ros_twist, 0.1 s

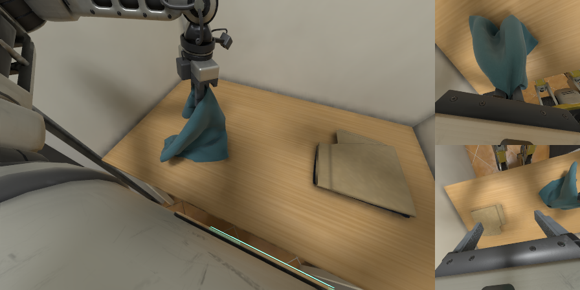R 314 -133 477, 0 0 -100, 0 100 0, 110. L 394 215 230, -5 11 -99, -59 -80 -6, 7. Base. Head 23 55. Camera 106 29 496, 52 23 -82, 40 -92 0

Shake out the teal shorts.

right_twist: {linear: {x: 0.000, y: 0.000, z: 0.000}, angular: {x: 0.00, y: 0.00, z: 0.00}}
right_gripper: {position: 0.110}
left_twist: {linear: {x: 0.059, y: -0.075, z: 0.141}, angular: {x: -0.31, y: -0.26, z: -0.04}}
left_gripper: {position: 0.007}
cmd_vel: {linear: {x: 0.000, y: 0.000}, angular: {z: 0.00}}
head: {pan: 0.00, tilt: 0.00}
